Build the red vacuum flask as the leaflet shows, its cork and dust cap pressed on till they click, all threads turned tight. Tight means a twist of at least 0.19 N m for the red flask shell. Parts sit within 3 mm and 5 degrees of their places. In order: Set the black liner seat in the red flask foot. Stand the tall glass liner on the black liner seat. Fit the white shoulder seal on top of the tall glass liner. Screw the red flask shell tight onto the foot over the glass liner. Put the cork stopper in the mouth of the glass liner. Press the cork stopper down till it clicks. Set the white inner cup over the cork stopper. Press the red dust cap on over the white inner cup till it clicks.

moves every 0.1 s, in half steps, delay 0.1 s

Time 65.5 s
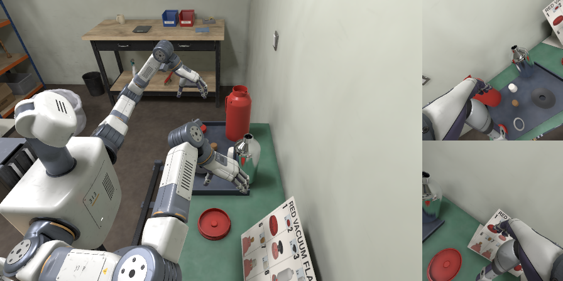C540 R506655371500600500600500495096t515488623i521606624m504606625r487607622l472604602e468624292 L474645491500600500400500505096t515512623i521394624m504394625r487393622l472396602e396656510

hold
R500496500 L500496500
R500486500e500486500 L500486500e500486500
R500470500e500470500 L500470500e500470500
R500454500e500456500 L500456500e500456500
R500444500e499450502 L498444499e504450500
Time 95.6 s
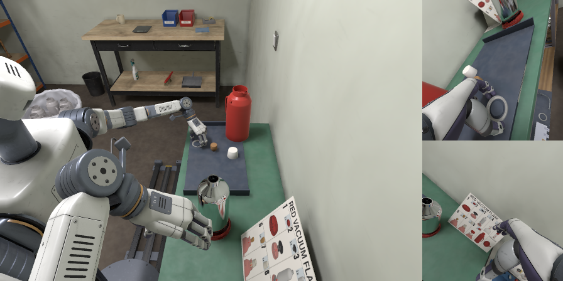C540 R479621313500600500600500506096t515488623i521606624m504606625r487607622l472604602e449600232 L476728504501600499428501570059t515492625i524418626m507418626r490460566l479461559e395667479

Lt500500499m500501500
Lt500497500i499501500m499503500r500500499l500500499
Li499502500r500500498l500499498
hold
Lt500497500r500499498
Ll501500499
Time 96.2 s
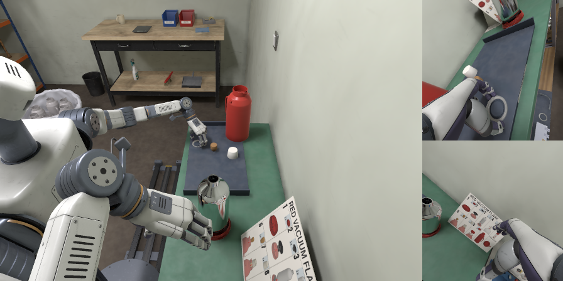C540 R479621313500600500600500505096t515488623i521606624m504606625r487607622l472604602e449600232 L476728504501600499428501569056t515491624i523421626m506420626r490459563l478460557e395667479

Lm500502500
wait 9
L500502500
hold
Lt500496500i500502500
L500500500
L500496500
L500492500
L499486502
L500480497i500503499m500502499
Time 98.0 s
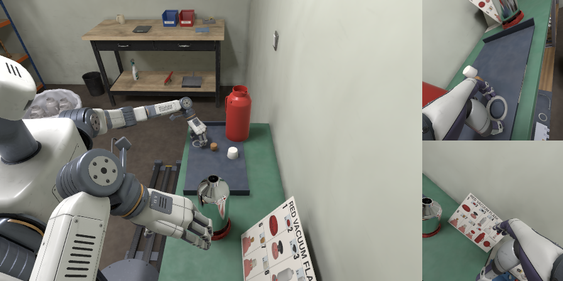C540 R479621313500600500600500506096t515488623i521606624m504606625r487607622l472604602e449600233 L476727504501600499428501570054t515490624i523421626m506421626r490459563l479460557e395667479

L500464474t500497500m500502499
L502446446
L503432423t500497500m500501500
L506424410500500500500
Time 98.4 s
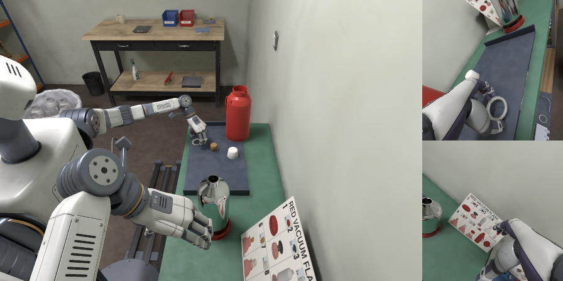C540 R479621313500600500600500506096t515488623i521606624m504606625r487607622l472604602e449600233 L476721500500600499428501569051t515489625i523423625m506423625r490459563l479460557e390665481

L509422405i500502500m500501500e467474512
L513420403e482474513
L515418404
L514418406499500502500
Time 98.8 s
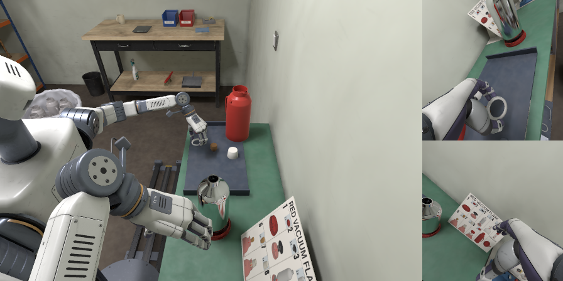C540 R479621313500600500600500505096t515488623i521606624m504606625r487607622l472604602e449600233 L478705482500600500428500569049t515488625i524423625m506424625r490459563l479460557e384660483

L516418410r500500501l500500501
L518418407
L521420407t500499500
L521420407
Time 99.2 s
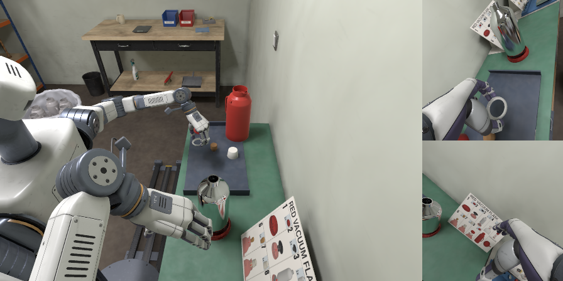C540 R479621313500600500600500505096t515488623i521606624m504606625r487607622l472604602e449600233 L481689463500600500428500569049t515488625i524424625m506424625r490459564l479460557e386655485

L522422408
L522422405
L523426403
L525428402r500501501l500500501
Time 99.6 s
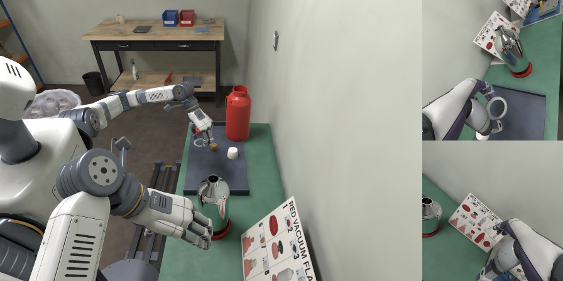C540 R479621313500600500600500505096t515488623i521606624m504606625r487607622l472604602e449600233 L485674445500600500428500569049t515488625i524424625m506424625r490459564l479460558e395649488

L526430398
L527434396
L528440392
L526448390498500499500
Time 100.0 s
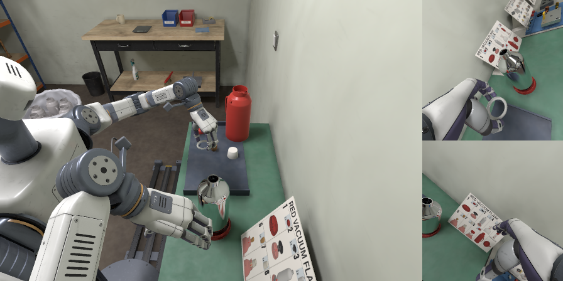C540 R479621313500600500600500506096t515488623i521606624m504606625r487607622l472604602e449600233 L489660425500600500428500569049t515488625i524424625m506424625r490460565l479460558e415652483

L524458386
L524468383
L524484381
L521498381
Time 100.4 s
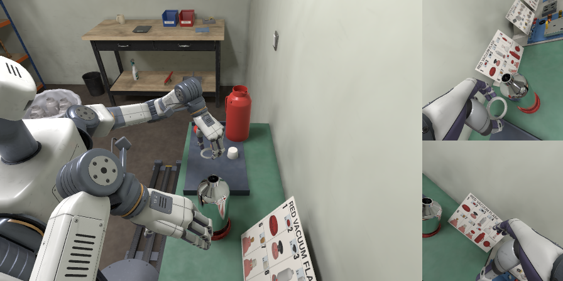C540 R479621313500600500600500505096t515488623i521606624m504606625r487607622l472604602e449600233 L494652403500600499428500569049t515488625i524424625m506424625r490460565l479460559e436653471

L516512397498502499500
L510518423
L504514460
L501506486
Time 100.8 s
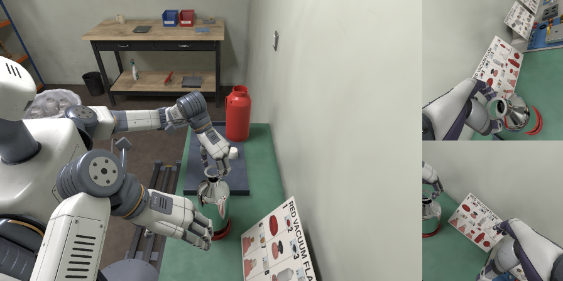C540 R479621313500600500600500505096t515488623i521606624m504606625r487607622l472604602e449600233 L498653383500600499428501570049t515488625i524424625m506424625r490460565l479460559e449655458

hold
hold
hold
L500508500502500501500
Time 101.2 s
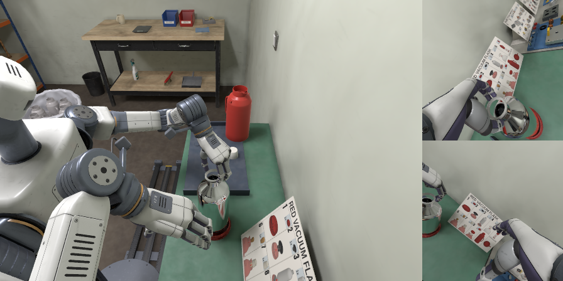C540 R479621313500600500600500506096t515488623i521606624m504606625r487607622l472604602e449600233 L498654381501600499429501570049t515488625i524424625m506424625r490460565l479460559e450655457

L497516500
L499518502
L499514502
L500508500
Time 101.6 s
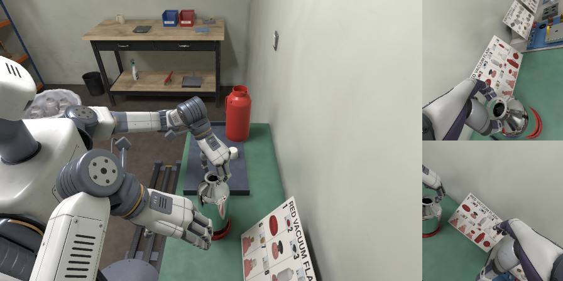C540 R479621313500600500600500506096t515488623i521606624m504606625r487607622l472604602e449600233 L498656381500600499428500570049t515488625i524424625m506424625r490460565l479460559e449656457

hold
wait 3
Li500501500
L502498501500502500500t500499500i500501500
Lt500502500i500498500m500498500
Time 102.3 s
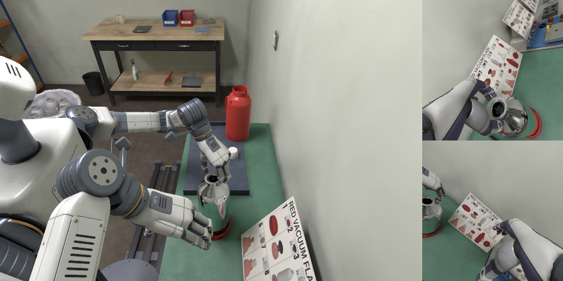C540 R479621313500600500600500505096t515488623i521606624m504606625r487607622l472604602e449600233 L498657381500600499429500570049t515488625i524424625m506424625r490460565l479460559e449657457

L501498498500500500500t500505500i500495500m500495500
Lt500508500i500490500m500490500
L500498500t500504500r500500501l500500501
L499492502
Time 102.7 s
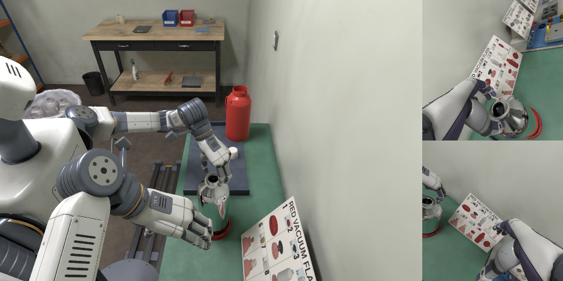C540 R479621313500600500600500505096t515488623i521606624m504606625r487607622l472604602e449600233 L498657381500600499429500570059t515492625i524418625m506418625r490460565l479460559e449657457

L499486502
L500488500
hold
hold
